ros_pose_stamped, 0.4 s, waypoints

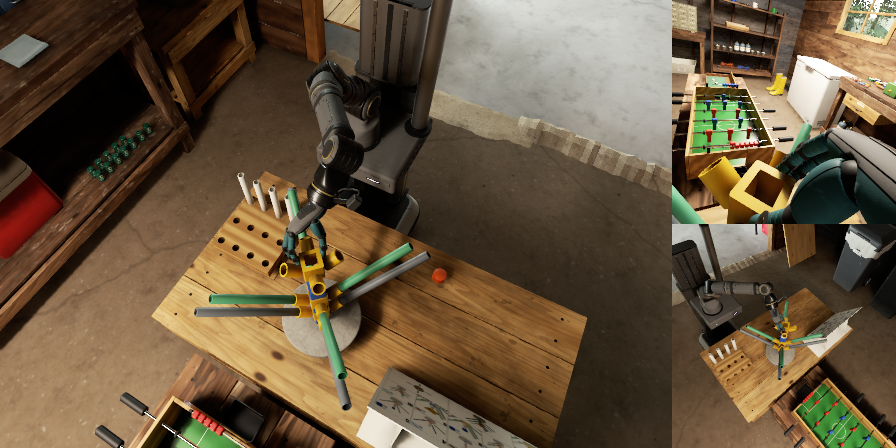R 627 180 1136, 36 36 -86, 72 -69 1, 39, tips 14 14 106, 17 66 106, 3 65 106. Base. Camera 921 433 1918, -42 -27 -87, -49 87 -3
pose: {position: {x: 0.6275, y: 0.1799, z: 1.1364}, orientation: {x: -0.886, y: -0.381, z: -0.244, w: 0.099}}
gripper: {position: 0.0390}
thumb: {thumb_x: 0.0139, thumb_y: 0.0138, thumb_z: 0.1059}
index: {index_x: 0.0174, index_y: 0.0656, index_z: 0.1063}
middle: {middle_x: 0.0028, middle_y: 0.0651, middle_z: 0.1064}
base: {forward: 0.0000, left: 0.0000, turn_left: 0.000}

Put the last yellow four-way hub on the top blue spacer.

pose: {position: {x: 0.6278, y: 0.1798, z: 1.1141}, orientation: {x: -0.888, y: -0.377, z: -0.244, w: 0.098}}
gripper: {position: 0.0243}
thumb: {thumb_x: 0.0145, thumb_y: 0.0293, thumb_z: 0.1031}
index: {index_x: 0.0172, index_y: 0.0580, index_z: 0.1054}
middle: {middle_x: 0.0032, middle_y: 0.0589, middle_z: 0.1046}
base: {forward: 0.0000, left: -0.0001, turn_left: 0.000}
